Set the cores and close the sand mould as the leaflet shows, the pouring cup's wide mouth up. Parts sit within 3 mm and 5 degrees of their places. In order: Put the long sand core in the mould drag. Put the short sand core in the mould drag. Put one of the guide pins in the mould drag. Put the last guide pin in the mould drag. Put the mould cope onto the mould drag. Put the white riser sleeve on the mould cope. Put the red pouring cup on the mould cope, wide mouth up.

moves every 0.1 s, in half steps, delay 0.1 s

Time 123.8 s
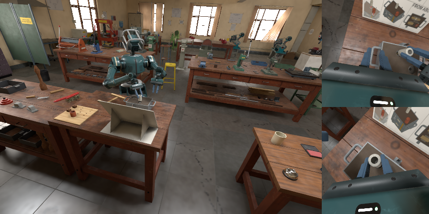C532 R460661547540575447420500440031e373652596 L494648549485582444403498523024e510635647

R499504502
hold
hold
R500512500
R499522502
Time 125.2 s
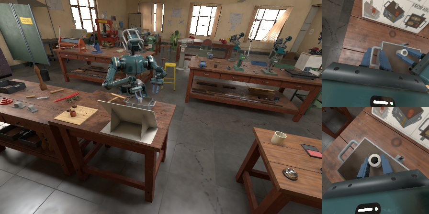C532 R460668547540574447420500440031e371656597 L494648549485582444403498523024e510635647

hold
R500502500
hold
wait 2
R500466500
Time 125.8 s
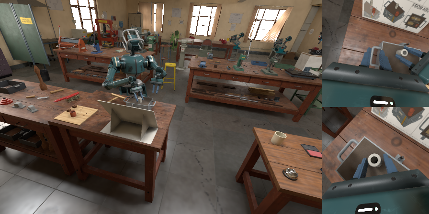C532 R460669547540575447420500440046e371656597 L494648549485582444403498523024e510635647

R498432499
R484416500500502500500
R464422499500504500500
R433450498502512501500
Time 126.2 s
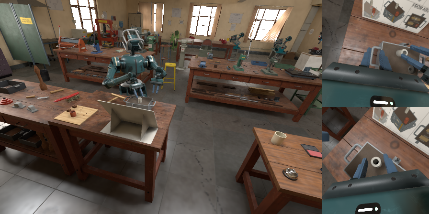C532 R459657547540575447420500440046e372650595 L494648549485582444403498523024e510635647

R406484497502520501500
R394502497502524501500
R389504499504524502520
R389504499504522502500
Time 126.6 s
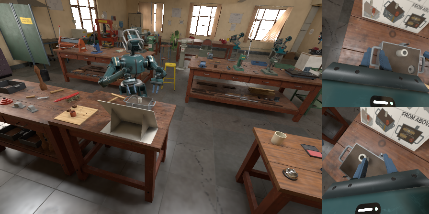C532 R437651547531575442412501453046e356649596 L494648549485582444403498523024e510635647

R390506497504522502500
R390506497504522502500
R391506496504522502500
R391504491504522502500
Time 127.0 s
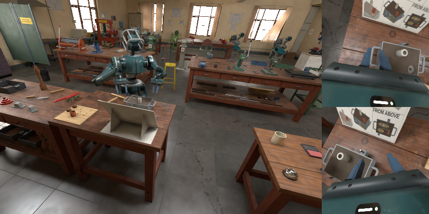C532 R416652547522577440406501467066e343648600 L494648549485582444403498523024e510635647

R391504487503524499500
R391504482503524499500
R393504479504522502500
R395504475504522502500
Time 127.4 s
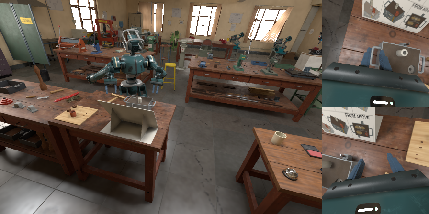C532 R392653544512578439401502483066e327645609 L494648549485582444403498523024e510635647

R395506471504522502500
R396504466502522501500
R397504463502520501500
R400504457502520501500
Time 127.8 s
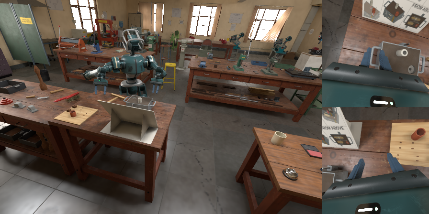C532 R369653538502579439400502500066e316640616 L494648549485582444403498523024e510635647

R401504456502522501500
R402504454504522502500
R405504453504520502500
R406504451502520501500
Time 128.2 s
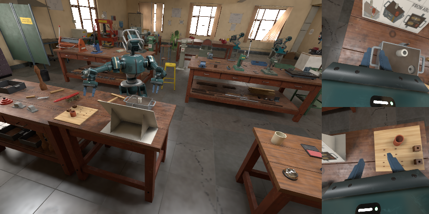C532 R347654529492581442401501516066e312637619 L494648549485582444403498523024e510635647

R406506451502520501500
R409516453502522501500
R419534461501522503500
R446564473501514503500
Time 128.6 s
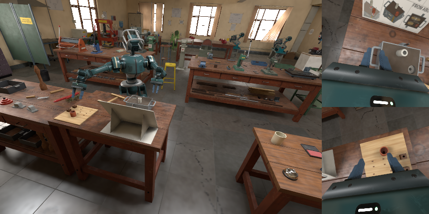C532 R324657518482582446406501533066e316638616 L494648549485582444403498523024e510635647

R471586487499508502500
R489586494500504500500
R498566499500502500500
R502540501500502500500
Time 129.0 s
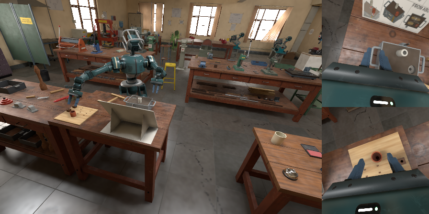C532 R317672515478582447408500538066e316641616 L494648549485582444403498523024e510635647

R502522501
R500510500
hold
R500500500
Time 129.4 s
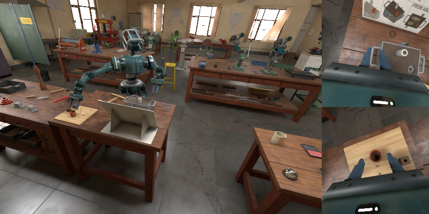C532 R318678515478582448408500539066e316643617 L494648549485582444403498523024e510635647

hold
hold
R493514483
R488532468
R493546476
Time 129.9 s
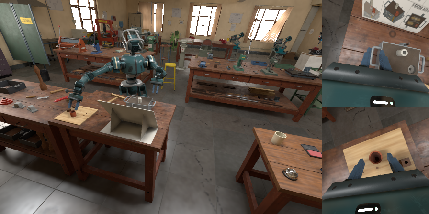C532 R317680513478582448408500539066e317644616 L494648549485582444403498523024e510635647

R498548492
R499536502
R499522502
R500510500
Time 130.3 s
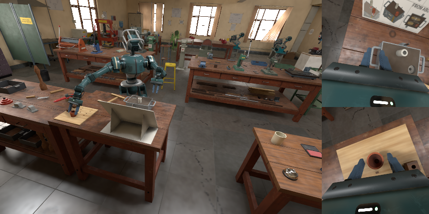C532 R316689511478582448408500539066e321647614 L494648549485582444403498523024e510635647

hold
R500500500
R500500500500500500494
hold
hold
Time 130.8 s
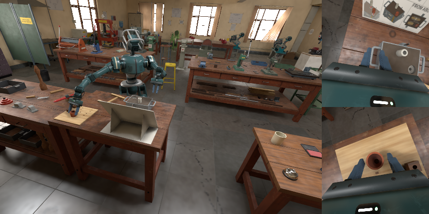C532 R316690511478582448408500539065e321647614 L494648549485582444403498523024e510635647

R500500500500500500494
hold
R500500500500500500494
hold
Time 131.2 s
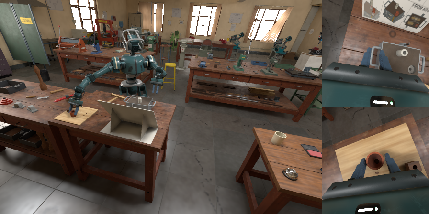C532 R316690511478582448408500539054e321647614 L494648549485582444403498523024e510635647

R500500500500500500494
hold
R500500500500500500494
hold
hold
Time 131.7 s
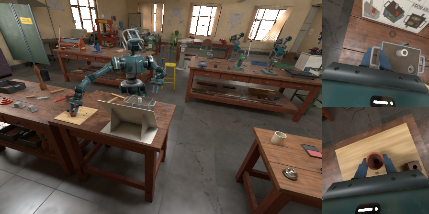C532 R316690511478582448408500539043e321647614 L494648549485582444403498523024e510635647

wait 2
R502466501
R510436503
R539436516498492499500
R569458533500484500500
